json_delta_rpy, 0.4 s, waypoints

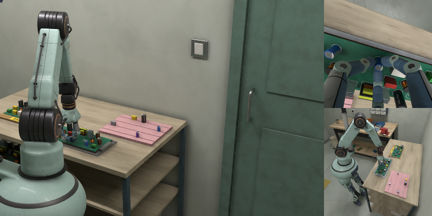R 351 196 39, 0 1 -100, 21 98 1, 14, tips 0 -14 145, 14 7 146, -14 7 146. Base. Camera -924 -955 918, 81 43 -40, 47 -88 1

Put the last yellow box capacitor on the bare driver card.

{"arm": {"position": {"x": 0.0, "y": 0.0, "z": 6.0}, "grip": 0.16, "thumb": {"thumb_x": 0.0, "thumb_y": -5.7, "thumb_z": 1.0}, "index": {"index_x": 3.6, "index_y": 2.2, "index_z": 1.0}, "middle": {"middle_x": -3.7, "middle_y": 2.1, "middle_z": 1.1}}, "base": {"forward": 0.1, "left": 0.0, "turn_left": 0.0}}
